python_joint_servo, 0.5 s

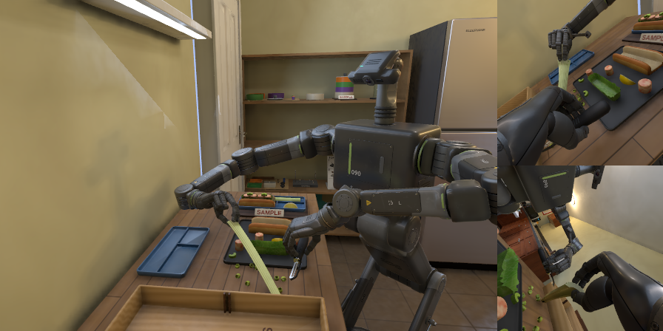R joints 68 47 -78 60 -9 91 52, 481 -193 999, 6 86 -51, -46 47 75, 7, tips 15 32 124, 23 55 125, 6 55 126, -10 43 56, -22 42 51. L joints 97 39 -109 120 71 -31 35, 379 -3 948, -9 -20 -98, -52 84 -12, 19, tips 14 -31 123, 22 -65 126, 4 -65 126, -11 -64 122, -24 -53 107. Torso joints 308. Base. Camera 967 535 1404, -58 -77 -26, -79 61 -2
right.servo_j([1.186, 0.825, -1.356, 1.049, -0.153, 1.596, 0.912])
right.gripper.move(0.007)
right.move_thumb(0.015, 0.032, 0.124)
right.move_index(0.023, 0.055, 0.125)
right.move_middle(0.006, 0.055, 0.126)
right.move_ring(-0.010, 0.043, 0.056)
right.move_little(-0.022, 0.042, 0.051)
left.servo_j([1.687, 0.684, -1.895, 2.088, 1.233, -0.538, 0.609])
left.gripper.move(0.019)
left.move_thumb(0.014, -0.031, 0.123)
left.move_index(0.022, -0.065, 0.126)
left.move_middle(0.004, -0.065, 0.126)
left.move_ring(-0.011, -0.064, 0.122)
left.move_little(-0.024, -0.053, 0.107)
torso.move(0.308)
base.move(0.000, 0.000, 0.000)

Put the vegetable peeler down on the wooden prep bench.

right.servo_j([1.128, 0.919, -1.366, 1.192, -0.033, 1.378, 1.119])
right.gripper.move(0.000)
right.move_thumb(0.015, 0.044, 0.121)
right.move_index(0.022, 0.049, 0.123)
right.move_middle(0.006, 0.050, 0.124)
right.move_ring(-0.011, 0.044, 0.055)
left.servo_j([1.583, 0.712, -1.890, 2.272, 0.752, -0.921, 1.141])
left.gripper.move(0.005)
left.move_thumb(0.016, -0.057, 0.112)
left.move_index(0.020, -0.053, 0.122)
left.move_middle(0.004, -0.056, 0.122)
left.move_ring(-0.011, -0.058, 0.120)
left.move_little(-0.025, -0.053, 0.107)
